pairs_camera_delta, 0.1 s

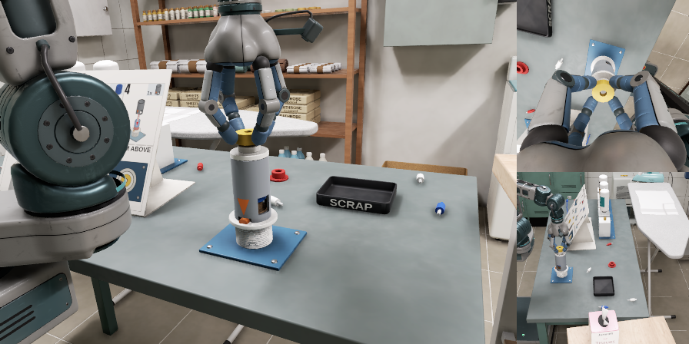R -16 -64 586, 5 94 33, -84 22 -49, 37, tips 0 -28 157, 29 0 158, 0 28 158, -27 0 158. Base. Camera 328, -5 -94 -33

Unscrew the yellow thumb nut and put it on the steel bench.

position x=+0 y=-1 z=+0 rotation rx=+0.0 ry=+0.1 rz=+0.1 grip=+13 thumb thumb_x=+0 thumb_y=-8 thumb_z=+0 index index_x=+8 index_y=+0 index_z=-1 middle middle_x=+0 middle_y=+9 middle_z=-1 ring ring_x=-9 ring_y=+0 ring_z=-1 | base forward=+0 left=+0 turn_left=+0.0
